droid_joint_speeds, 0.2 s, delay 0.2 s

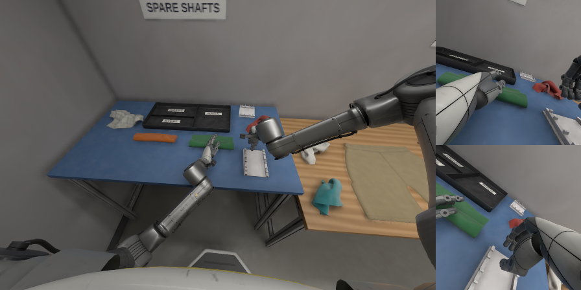R joints 90 49 -119 116 30 -56 118, 634 -121 83, 1 0 -100, 100 0 1, 26, tips 15 30 134, 25 72 135, 7 72 135, -12 72 132. L joints 7 10 -35 98 -21 -31 93, 627 18 17, 43 -72 -55, -90 -38 -21, 39, tips 31 -105 101, 29 -155 105, 5 -165 110, -18 -157 104. Torso joints 833. Base. Head 5 48. Camera 133 6 629, 66 6 -75, 9 -100 0

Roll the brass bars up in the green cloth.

[0.00, 0.00, 0.00, 0.00, 0.00, 0.00, 0.00, 0.75, 0.000, 0.000, 0.000, 0.000, 0.000, 0.000, 0.000, 0.000, 0.000, 0.000, 0.000, 0.000, 0.08, -0.02, 0.03, -0.12, 0.04, 0.05, -0.01, 0.62, 0.000, 0.000, 0.000, 0.000, 0.000, 0.000, 0.000, 0.000, 0.000, 0.000, 0.000, 0.000, 0.000, 0.000, 0.000, 0.00, 0.00, 0.00]
